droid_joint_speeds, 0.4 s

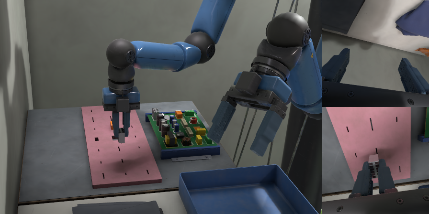R joints -12 24 82 0 -105 -56, 565 -108 106, 0 0 -100, -93 37 0, 16. L joints 17 20 118 0 -94 -17, 607 380 315, 65 20 -73, -7 98 20, 94. Torso joints 735. Base. Camera 1129 908 700, -52 -75 -41, -83 55 3

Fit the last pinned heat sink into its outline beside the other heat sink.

[0.20, -0.71, 1.00, -0.02, -0.28, -0.21, 0.88, 0.00, 0.00, 0.00, 0.00, 0.00, 0.00, 0.00, 0.000, 0.000, 0.000, 0.000]
